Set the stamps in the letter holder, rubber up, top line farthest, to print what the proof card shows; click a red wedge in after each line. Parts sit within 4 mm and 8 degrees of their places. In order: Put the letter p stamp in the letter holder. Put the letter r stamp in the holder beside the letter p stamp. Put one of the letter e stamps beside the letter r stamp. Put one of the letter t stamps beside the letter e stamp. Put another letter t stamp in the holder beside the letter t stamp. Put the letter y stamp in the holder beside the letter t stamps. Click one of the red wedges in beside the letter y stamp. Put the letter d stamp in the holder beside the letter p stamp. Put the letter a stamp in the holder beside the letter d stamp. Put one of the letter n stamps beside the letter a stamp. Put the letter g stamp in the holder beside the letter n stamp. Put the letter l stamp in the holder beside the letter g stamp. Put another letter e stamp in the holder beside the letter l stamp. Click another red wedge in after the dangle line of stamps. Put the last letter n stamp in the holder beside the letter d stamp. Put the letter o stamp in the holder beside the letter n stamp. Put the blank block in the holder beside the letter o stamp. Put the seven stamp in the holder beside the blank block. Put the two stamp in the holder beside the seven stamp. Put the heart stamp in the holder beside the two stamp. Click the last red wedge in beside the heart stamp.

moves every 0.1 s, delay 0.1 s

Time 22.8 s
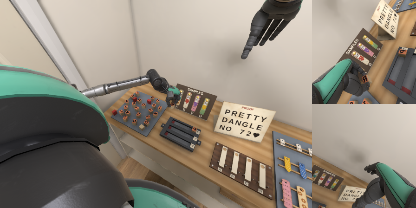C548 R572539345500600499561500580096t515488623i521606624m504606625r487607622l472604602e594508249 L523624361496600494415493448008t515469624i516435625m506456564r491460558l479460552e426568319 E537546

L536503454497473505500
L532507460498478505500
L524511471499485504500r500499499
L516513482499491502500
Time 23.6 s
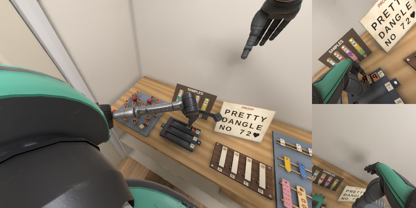C548 R572539345500600499561500580096t515488623i521606624m504606625r487607622l472604602e594508249 L542631335491599485449483416009t515469624i516435625m506455563r490458556l478459551e448584314 E537546

hold
L500500500
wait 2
L500501499500500501500
L500502497501500501500
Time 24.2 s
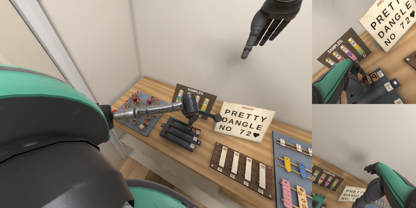C548 R572539345500600499561500580096t515488623i521606624m504606625r487607622l472604602e594508249 L542631335491599485449483416009t515469624i516435625m506455563r490458556l478459551e449585313 E537546

L501503497
L502504497
L502504499
L502503501501500499500
